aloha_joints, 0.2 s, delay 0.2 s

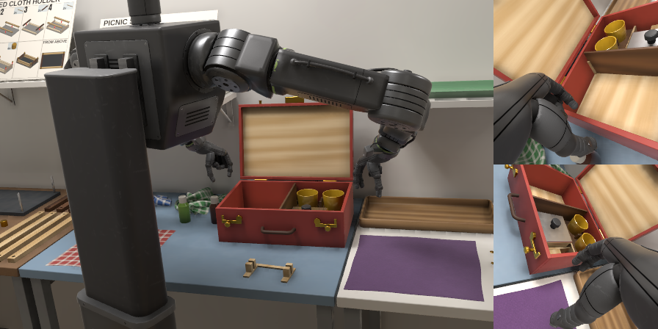R joints 49 69 -74 98 102 -41 -50, 459 -286 983, 0 0 -100, 47 88 0, 66, tips 13 0 104, 20 79 105, 5 78 106, -8 34 55, -18 33 50. L joints 20 59 -54 122 28 -50 50, 415 170 966, -4 -16 -99, -96 29 -1, 29, tips 13 -11 105, 12 -68 105, 5 -36 62, -8 -34 55, -18 -33 50. Torso joints 895. Base. Camera -725 -876 1468, 74 61 -29, 61 -78 -8
[0.354, 1.022, -0.949, 2.131, 0.485, -0.865, 0.872, 0.36, 0.013, -0.011, 0.105, 0.012, -0.068, 0.105, 0.005, -0.036, 0.062, -0.008, -0.034, 0.055, -0.018, -0.033, 0.050, 0.849, 1.211, -1.297, 1.710, 1.781, -0.708, -0.876, 0.82, 0.013, 0.000, 0.104, 0.020, 0.079, 0.105, 0.005, 0.078, 0.106, -0.008, 0.034, 0.055, -0.018, 0.033, 0.050, 0.895, 0.000, 0.000, 0.000]

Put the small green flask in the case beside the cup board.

[0.160, 1.289, -0.869, 2.044, 0.526, -0.510, 0.995, 0.35, 0.013, -0.011, 0.105, 0.013, -0.068, 0.105, 0.006, -0.036, 0.062, -0.008, -0.034, 0.056, -0.018, -0.033, 0.050, 0.850, 1.210, -1.297, 1.709, 1.779, -0.709, -0.875, 0.82, 0.012, 0.000, 0.104, 0.020, 0.079, 0.105, 0.005, 0.079, 0.106, -0.009, 0.034, 0.055, -0.018, 0.033, 0.050, 0.895, 0.000, 0.000, -0.001]
